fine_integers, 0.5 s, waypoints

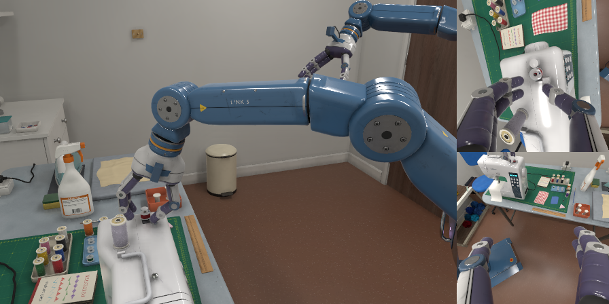R 548 -247 1228, 29 62 -73, 89 -45 -4, 126, tips 0 -75 146, 12 74 147, -12 74 147. L 715 392 1063, 36 9 -93, -80 -48 -35, 29, tips 0 24 146, 12 -22 146, -12 -22 146. Camera 278 866 1433, 44 -82 -37, -89 -46 -1
54781,-24725,122819,-22154,-13337,-8497,12610,0,-7488,14559,1152,7362,14675,-1151,7362,14675,71476,39192,106263,-24678,14366,-3887,2871,0,2361,14568,1151,-2233,14639,-1152,-2207,14631

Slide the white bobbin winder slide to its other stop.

54840,-24779,122759,-22158,-13308,-8511,12610,0,-7487,14560,1152,7360,14675,-1151,7360,14675,70013,39192,111910,-24699,14303,-3948,11214,0,7073,14536,1152,-6726,14680,-1152,-6699,14672
